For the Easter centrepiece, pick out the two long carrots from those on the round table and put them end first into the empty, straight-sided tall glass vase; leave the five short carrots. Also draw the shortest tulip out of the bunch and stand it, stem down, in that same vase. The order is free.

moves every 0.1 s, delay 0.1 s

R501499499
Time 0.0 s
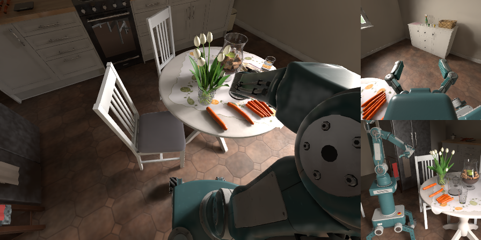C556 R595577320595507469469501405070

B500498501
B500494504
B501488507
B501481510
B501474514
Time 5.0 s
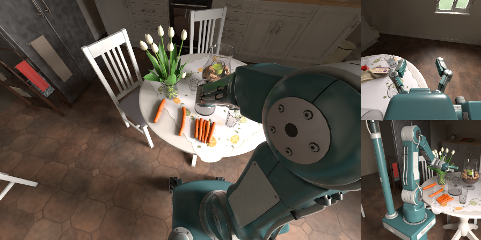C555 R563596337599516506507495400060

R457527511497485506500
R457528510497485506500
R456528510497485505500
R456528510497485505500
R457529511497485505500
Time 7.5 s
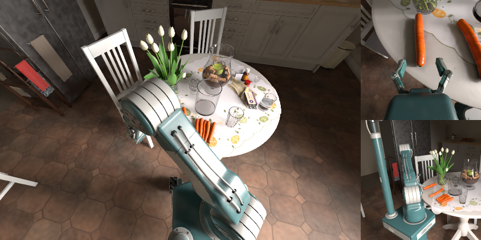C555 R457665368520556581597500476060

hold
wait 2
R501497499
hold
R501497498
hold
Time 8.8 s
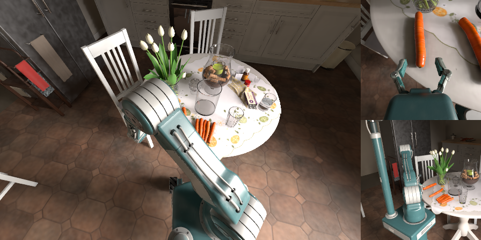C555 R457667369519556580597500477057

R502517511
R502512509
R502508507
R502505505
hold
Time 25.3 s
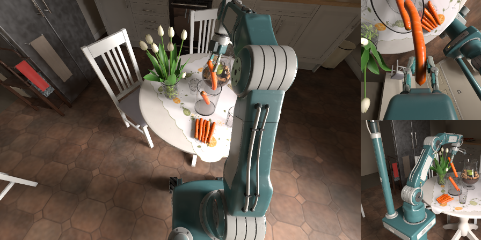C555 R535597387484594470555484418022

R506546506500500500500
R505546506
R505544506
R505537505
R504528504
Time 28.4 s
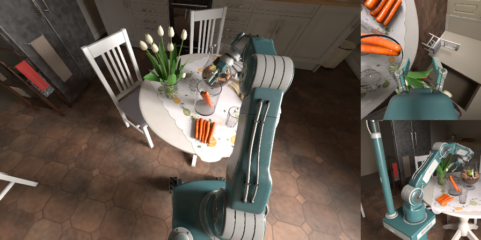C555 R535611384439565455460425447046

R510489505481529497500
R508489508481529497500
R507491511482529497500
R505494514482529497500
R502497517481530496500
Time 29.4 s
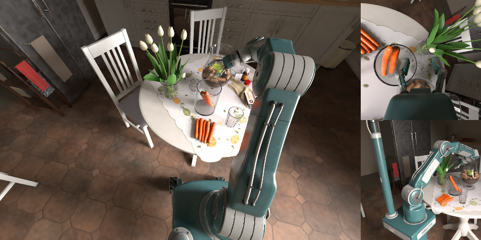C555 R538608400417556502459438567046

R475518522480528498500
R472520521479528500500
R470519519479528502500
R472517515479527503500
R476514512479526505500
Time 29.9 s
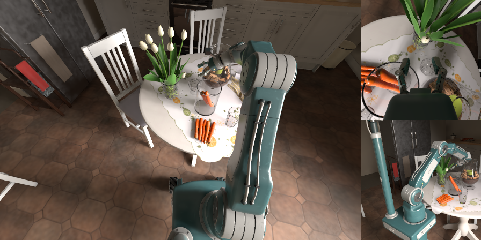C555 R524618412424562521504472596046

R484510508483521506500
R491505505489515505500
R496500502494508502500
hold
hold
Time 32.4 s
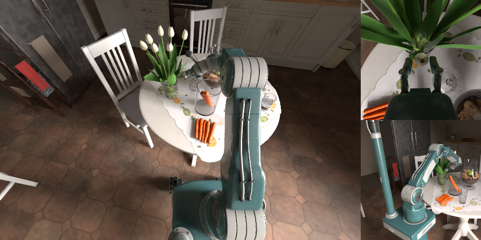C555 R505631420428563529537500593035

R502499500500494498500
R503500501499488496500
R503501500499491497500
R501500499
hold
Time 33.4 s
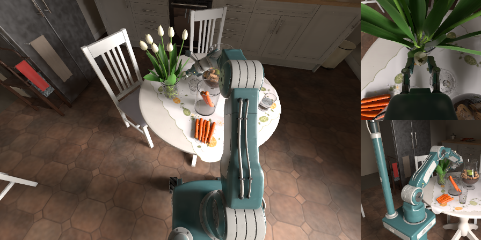C555 R506631420428566520526499596024

R500498499500500501495
hold
R501499499500500500500
R501499499500500500507
hold
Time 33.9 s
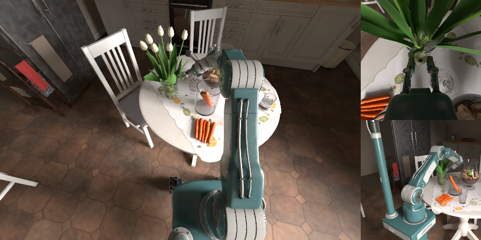C555 R506631420427566520526500596022

R500498499500500500508
hold
hold
hold
hold
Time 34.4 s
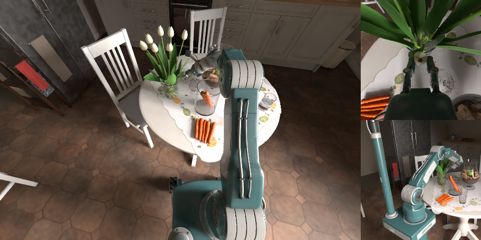C555 R505631420427566520526500596022

hold
R501497499
R501496499
R501493499
R501491499
R502490499500500499500
R503489498499500498500
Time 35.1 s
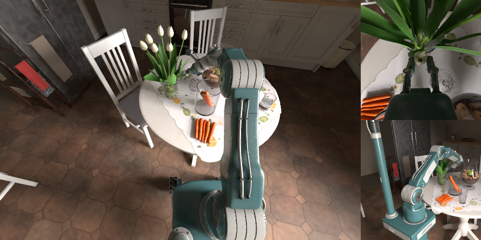C555 R506630420427566520526500596022

R503487498499500497500
R503487498
R503487498499500498500
R504487498499500497500
R503485498499500496500
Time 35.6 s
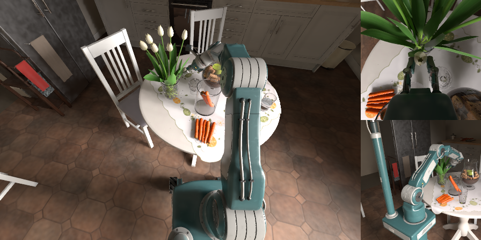C555 R507624420430569519526500596022

R503485498499500496500
R502485499498500496500
R501485499498500495500
R499484500498499494500
R498484500498499494500
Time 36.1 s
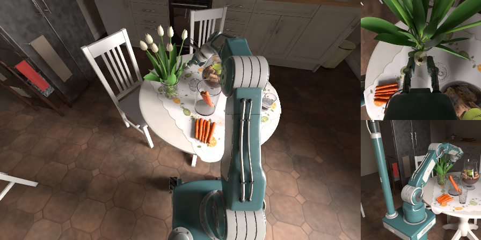C555 R508616420437575517527501596022

R498482500498500494500
R499479499498500494500
R503474498498500496500
R507470497499500498500
R511464495500500499500
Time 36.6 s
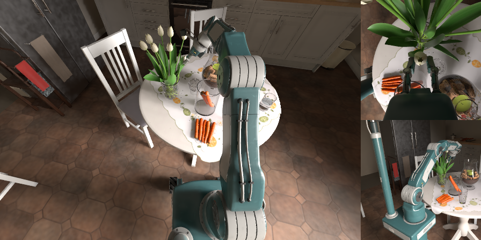C555 R507608420445582513526502597022

R514459494
R519456493500499500500
R524457491500496499500
R535466485501492500500
R543477480503489501500
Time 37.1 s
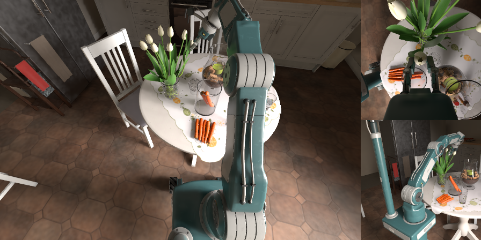C555 R516584417446584512524502597022

R544476476505488503500
R541471475506488504500
R541471474507489504500
R542478474507489503500
R545495476504489499500
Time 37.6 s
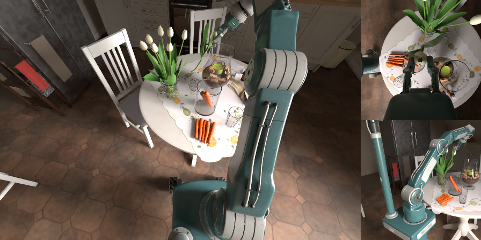C555 R537572406441580508505494600022

R545511480501489496500
R537515484500490497500
R526511487500492498500
R513505492500496498500
R504501497
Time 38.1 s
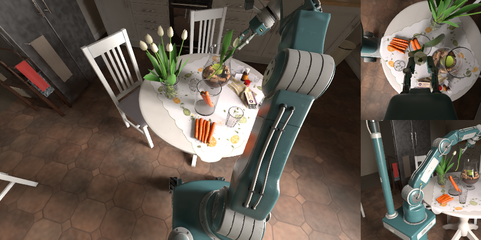C555 R559573395442581500485489598022

hold
hold
hold
hold
R499499499
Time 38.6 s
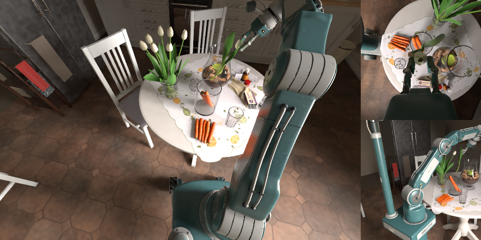C555 R560574394443582500484489598022

hold
hold
hold
R498510501
R497523503
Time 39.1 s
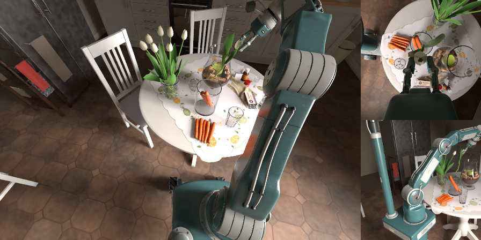C555 R560574394443582500484489598022

R496535505
R495542506
R494546506
R495546506
R495546507
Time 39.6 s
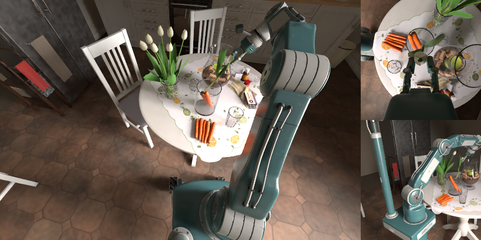C555 R558595398443582499483489598022

R494545507
R495538505
R497530504
R498521502
R498516502
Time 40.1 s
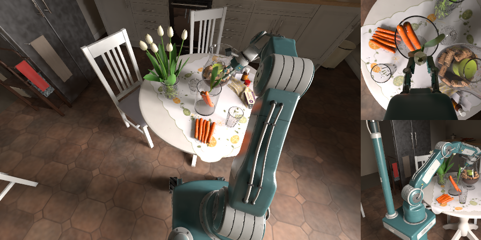C555 R555618401443582499483489598022

R498510501
R499507500500501500520
R500503499
R500500499500500500500
hold
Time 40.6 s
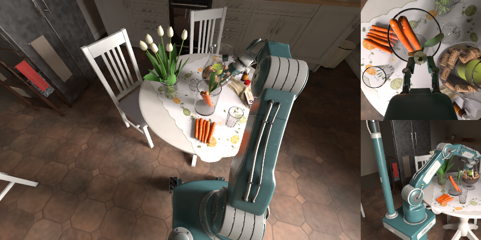C555 R554624402443582500484489598024

hold
hold
hold
hold
R504492500500500500503
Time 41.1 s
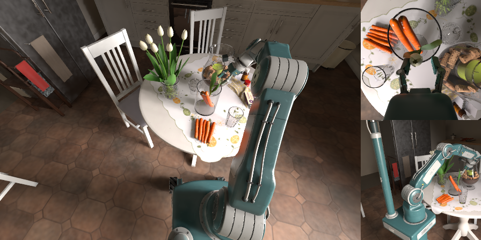C555 R554624402443582500484489598043

R509484500500500500508
R513477499
R516471499500500500508
R519464499
R521460499500500500506
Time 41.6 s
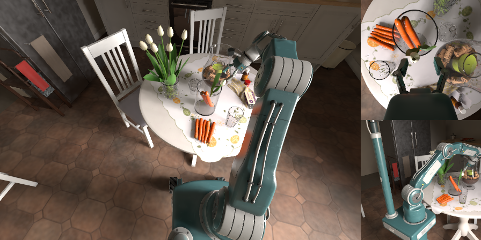C555 R560615402443582500484489598056

R519465499
R514474499
R507485499
hold
hold
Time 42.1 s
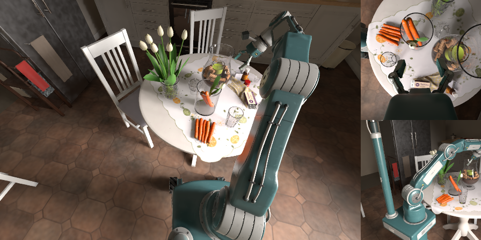C555 R568600402443582500484489598062

hold
hold
hold
hold
hold
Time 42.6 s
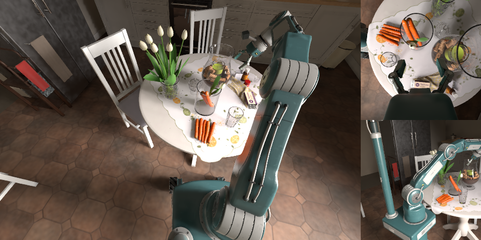C555 R568600402443582499484490598062

hold
hold
hold
hold
hold
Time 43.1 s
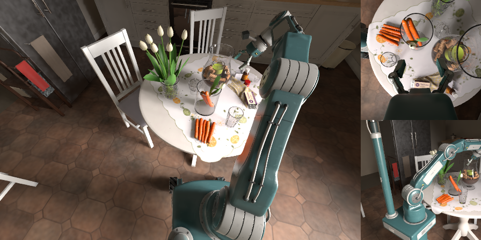C555 R568600402443582499484489598062

hold
hold
hold
hold
hold
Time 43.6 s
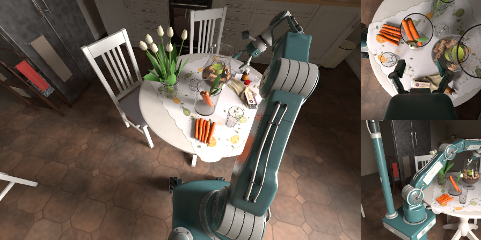C555 R568600402443582499484489598062

done
